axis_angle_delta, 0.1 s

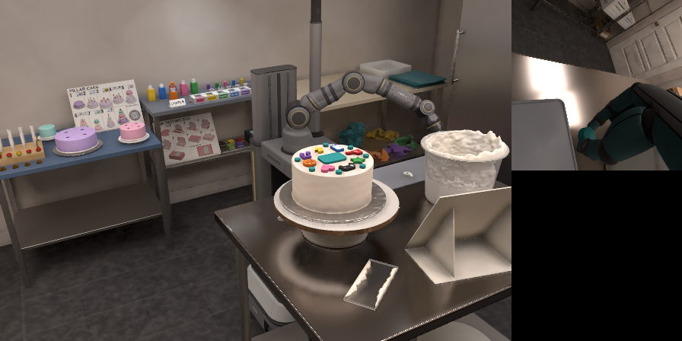R 433 482 68, 10 -16 -98, 83 56 0, 6, tips 13 26 104, 13 53 106, 5 38 53. Base. Camera 1787 -978 895, -83 37 -42, 43 90 -4

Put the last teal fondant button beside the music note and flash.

position: -0.4 -5.0 2.4; rotation: -0.01 0.00 1.00 4.5; gripper: 0.0; thumb: 0.1 1.1 -0.3; index: 0.2 -1.1 -0.3; middle: 0.0 0.0 0.0
base: 0.0 0.0 0.0
